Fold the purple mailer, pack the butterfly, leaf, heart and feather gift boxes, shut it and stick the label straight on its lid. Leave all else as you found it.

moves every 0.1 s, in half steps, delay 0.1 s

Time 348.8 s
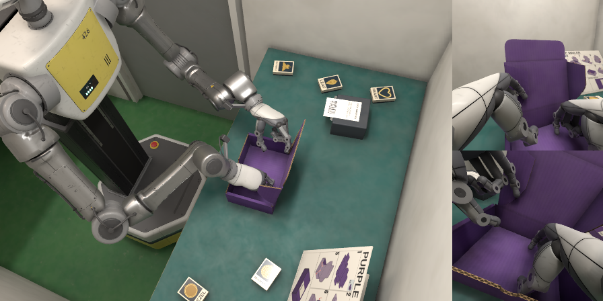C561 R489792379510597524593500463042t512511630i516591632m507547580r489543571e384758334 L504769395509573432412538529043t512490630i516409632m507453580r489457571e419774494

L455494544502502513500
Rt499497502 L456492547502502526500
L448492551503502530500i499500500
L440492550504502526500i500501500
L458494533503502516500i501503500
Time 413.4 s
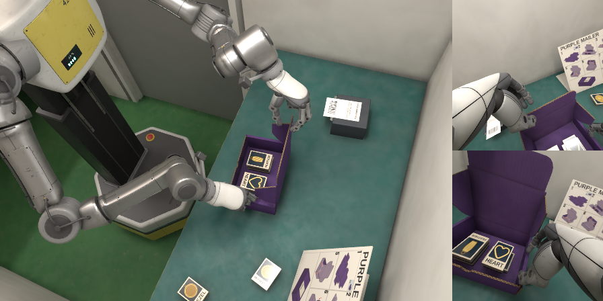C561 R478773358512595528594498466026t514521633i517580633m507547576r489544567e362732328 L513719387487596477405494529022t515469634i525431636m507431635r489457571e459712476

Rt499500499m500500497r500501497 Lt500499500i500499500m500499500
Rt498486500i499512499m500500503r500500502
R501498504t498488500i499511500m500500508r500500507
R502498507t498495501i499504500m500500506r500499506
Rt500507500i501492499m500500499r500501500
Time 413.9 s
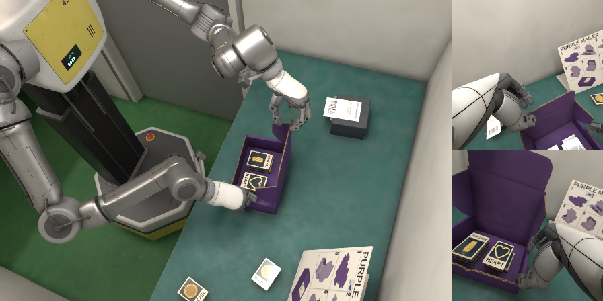C561 R478773359512595528594498465041t512512632i517590633m507547578r489544569e362732329 L513718387487596477404494529022t515469634i525430636m507430635r489457571e459712475

Rt500510500i501490499r500500497
Rt500507499r500500497
Rt499492499i499509500m500500504r500499504
R492496498502498501500t498489499i499512501 L499508502500498500500
R482494492504492499500 L504526501501492498500
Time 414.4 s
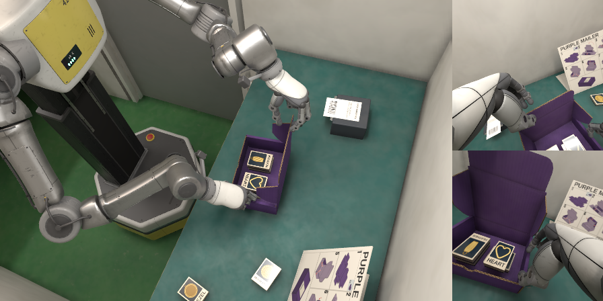C561 R478773359512595528594498465029t514519632i517582632m507547576r489543568e362732329 L513718387487596477404494529022t515468634i525430636m507430635r489457571e459712475

R475492480509490499500t499495501i499505502 L504540501499490497500t500498500i500502500m500502500
R478490464514494496500i500502501 L499546502m500502499
R487492460516498497500 L497538503t500500501m500501500e493514508
R495494477509500497500 L499518504t500501500
Lt500495499i500503499m500503500r500500499
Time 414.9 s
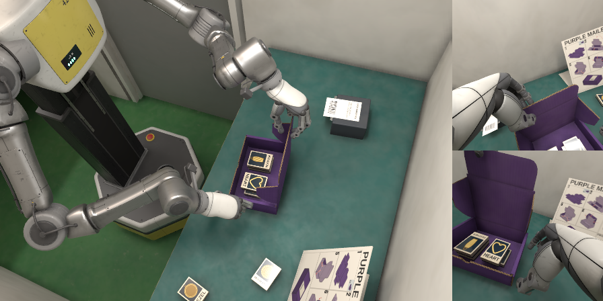C561 R474771352513592538596499470046t512508633i516593634m507547580r489543572e356728322 L513728387489596476403495524018t516467634i525432636m507432635r489457571e456717477

Lt500498500i500501500m500501500r500500501
hold
Li500499500r500500501
Lt500501500
hold
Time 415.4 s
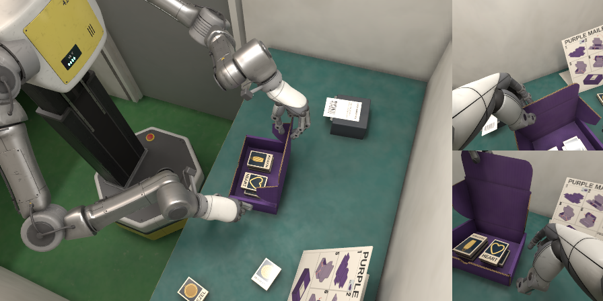C561 R474771351513591539595499470046t512508633i516593634m507547580r489543572e355727322 L514729387489596476403495524016t516466634i525433635m507433635r489457572e456717477

L497496503
hold
hold
hold
R511494497514496494500t500501499i500499499 Lt500497500i500502500m500503500
R525488493529492488500t501502498i500498498 Lt500497499i500501500m500501499r500500499
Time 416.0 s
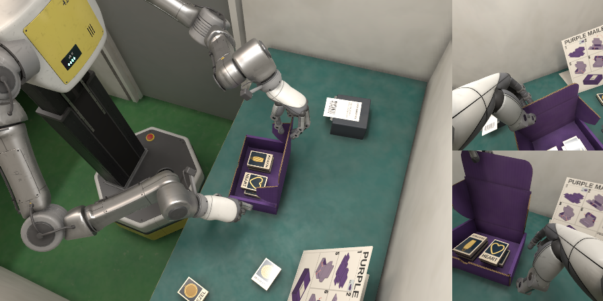C561 R474771352513591540596499471046t512508633i516593634m507547580r489543572e355727322 L514728387489596476403495524017t516466634i525433635m507433635r489457572e456717477

R530484491534492485500t500504500i500497500r500500499 Lt501492498i500503499m500503499r500500497
R528484492531492487500t500508500i500493500m500500498r500501497 Lt500498500i500501500m500502500r499500500
R527480502521494486500t500500499i500500499m500500501r500501500 Lt500499501i500503501m500503501r500500501
R523480520511498487500i500502499m500500501r500500501 Lt500500501m500503501
R515490538498500480500m500500501 Lt500497500i500504500m500504500
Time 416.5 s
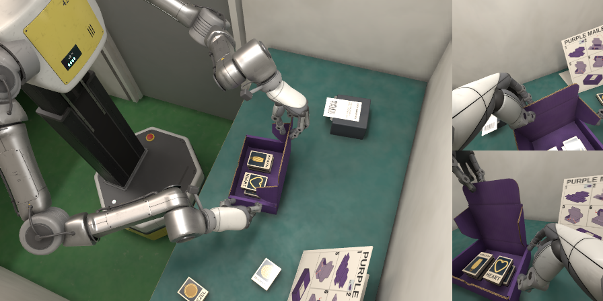C561 R483766352521575563597493476040t513512631i516590632m507547580r489544571e359723319 L514728387489596476403495524008t517462634i526437636m507437635r489457571e456717477

R509504551489502474500 Lt501496500i500506500m500505500
R512510554487502469500 Li500506500m500505500
R520510550485502468500 Lt500497501i500506500m500505500
R531508541489502476500 Lt500498499i500502499m500501499
R540506533493500483500 Lt501492497i499503498m500502498r500500498
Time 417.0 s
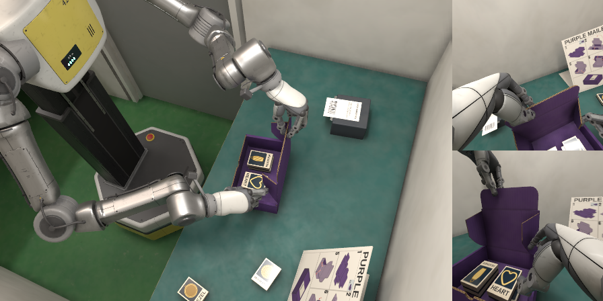C561 R487768363539574555592468477042t512510631i516591632m507547580r489543572e357735330 L513728387489596476403495524001t517459635i526443636m507443636r489457571e456717477

R544502520497500491500 Lt501486494i498505497m499505496r500500497
R539498508 Lt501486495i498506497r500500497
R522498503 Lt501487495i498507497m499506497r500500497
Lt501488496r500500497
R497498501i500502500 Lt501488496i499508497r500500497
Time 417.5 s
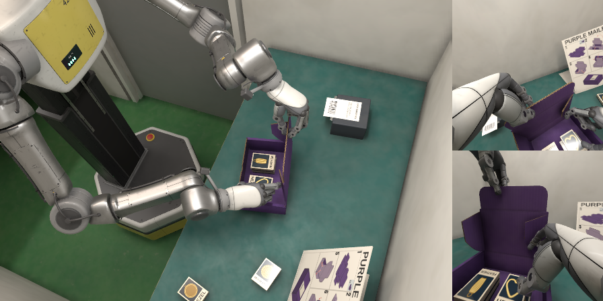C561 R497769365543573553590463478042t512510631i516590632m507547580r489543572e364737337 L514729387489596476403495524000t517457634i525442635m506443634r489457568e456717477

Lt501488496m500505498r500500497
Lt501488495r500499497
Ri500502500 Lt501487495r500499497
Lt501487496r500499497
Ri500503500 Lt500488496r500499498
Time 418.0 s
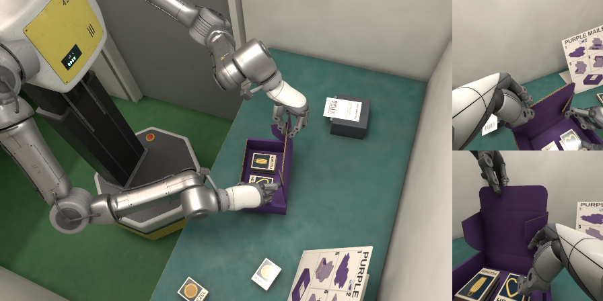C561 R497769365543573553590463478042t512510631i516590632m507547580r489543572e364738337 L514729387489596476403495524000t517457634i526442635m507443635r489456563e456717477

Lt500487496r500499498
R495498503 Lt500487495r500499499
R473498500 Lt500487495r500498499
R451496495499500502500 Lt500487495
R440492492503500509500 Lt500487495
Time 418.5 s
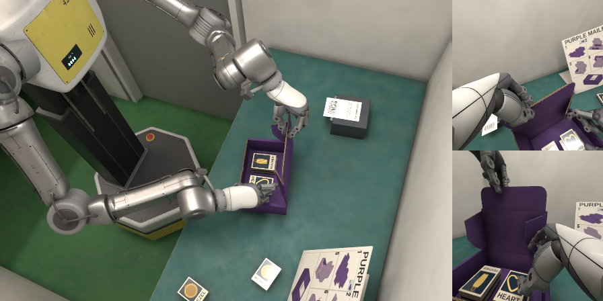C561 R493769365543573553590463478043t512510631i516593632m507547580r489543572e362738336 L514729387489596476403495524000t517457634i526442635m507443635r489454560e456717477

R438490491509498519500 Lt500487495
R432490496511498524500i500499500e463468451 Lt500487495
R430492497507498523500 Lt500487495
R448498492497502522500i500498500 Lt500487495
R474500488487504523500 Lt500487495
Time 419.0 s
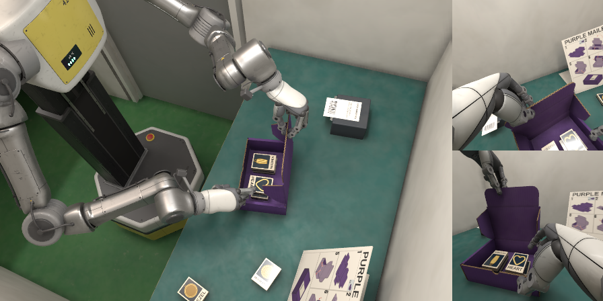C561 R475768362530576557595480476043t512510631i516592632m507547580r489543572e349735328 L514728387489596476403495524000t517457634i526442635m507443635r489453560e456717477

R492504487480506525500 Lt500487495
R499506483478508524500 Lt500487495
R502508482476508524500 Lt500487495
R501506484476508522500 Lt500487495
R499502491485504514500 Lt500487495
